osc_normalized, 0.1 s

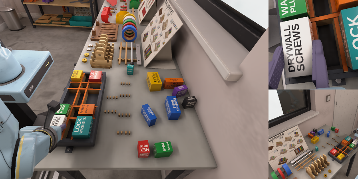R 407 -267 58, 1 73 -68, 100 -1 0, 40. Base. Camera 630 -509 510, 5 69 -73, 100 -2 6

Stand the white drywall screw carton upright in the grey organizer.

[0.000, 0.000, -0.002, 0.000, 0.000, 0.000, -0.53, 0.000, 0.000, 0.000]
